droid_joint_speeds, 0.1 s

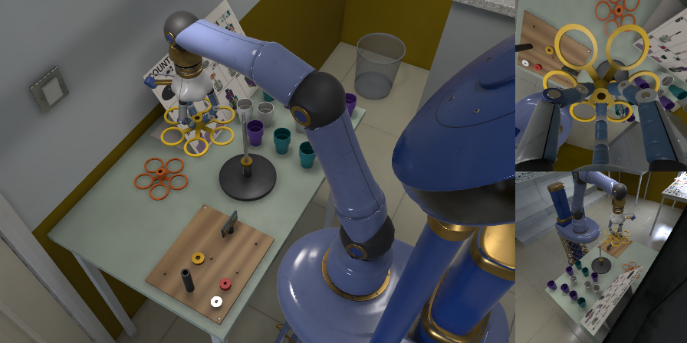R joints 0 19 -10 79 3 82 79, 527 -62 317, 1 0 -100, 2 -100 0, 21, tips 0 -19 146, 16 9 146, -16 9 146. Torso joints 528. Base. Camera -27 550 1156, 33 -51 -79, -86 -51 -2

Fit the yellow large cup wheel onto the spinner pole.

[0.31, -0.21, -0.16, 0.16, 0.03, 0.08, -0.36, 0.96, 0.000, 0.000, 0.000, 0.000, 0.000, 0.000, 0.000, 0.000, 0.000, 0.000, 0.000, 0.000, 0.00]
